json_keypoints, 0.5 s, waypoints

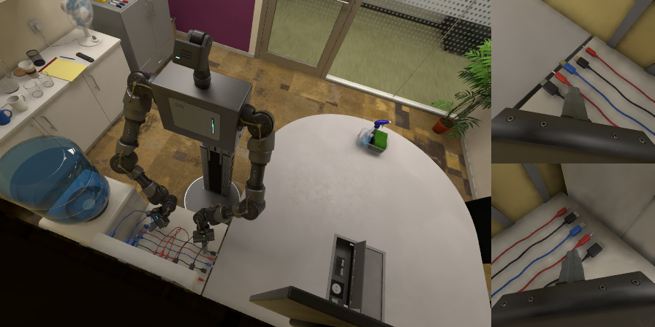R 490 -149 784, 62 -34 -71, -48 -88 0, 0. L 495 178 784, 63 33 -71, 47 -88 0, 0. Base. Camera 702 331 2128, -52 -8 -85, -33 94 11
{"right": {"points": [415.0, -108.4, 868.6, 494.5, -140.2, 783.8, 484.9, -157.7, 783.8]}, "left": {"points": [419.6, 137.9, 868.7, 499.4, 168.8, 784.1, 490.1, 186.5, 784.0]}, "base": [0.0, 0.0, 0.000]}

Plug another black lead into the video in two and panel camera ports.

{"right": {"points": [320.1, -108.6, 854.0, 399.6, -139.9, 769.2, 390.0, -157.7, 769.2]}, "left": {"points": [325.0, 138.3, 854.0, 405.1, 168.6, 769.3, 395.7, 186.5, 769.2]}, "base": [0.1, 0.0, 0.000]}
